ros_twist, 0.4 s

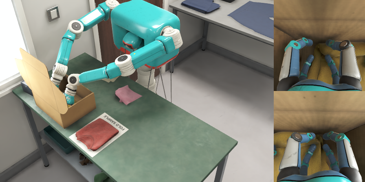R 717 -90 48, 64 6 -77, -48 -75 -45, 30, tips 0 -22 122, 20 0 122, 0 21 122, -20 0 123. L 706 55 49, 64 6 -77, 60 -66 45, 45, tips 0 29 123, 30 0 123, 0 -29 123, -29 0 123. Base. Camera 1192 1290 1257, -50 -58 -64, -74 67 -3

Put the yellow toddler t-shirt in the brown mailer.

right_twist: {linear: {x: -0.003, y: -0.001, z: 0.039}, angular: {x: 0.00, y: 0.00, z: 0.00}}
right_gripper: {position: 0.030}
right_thumb: {thumb_x: 0.000, thumb_y: 0.000, thumb_z: 0.000}
right_index: {index_x: 0.000, index_y: 0.000, index_z: 0.000}
right_middle: {middle_x: 0.000, middle_y: 0.000, middle_z: 0.000}
right_ring: {ring_x: 0.000, ring_y: 0.000, ring_z: 0.000}
left_twist: {linear: {x: -0.003, y: -0.002, z: 0.039}, angular: {x: -0.02, y: 0.00, z: 0.00}}
left_gripper: {position: 0.046}
left_thumb: {thumb_x: 0.000, thumb_y: 0.000, thumb_z: 0.000}
left_index: {index_x: 0.000, index_y: 0.000, index_z: 0.000}
left_middle: {middle_x: 0.000, middle_y: 0.000, middle_z: 0.000}
left_ring: {ring_x: 0.000, ring_y: 0.000, ring_z: 0.000}
cmd_vel: {linear: {x: 0.000, y: 0.000}, angular: {z: 0.000}}
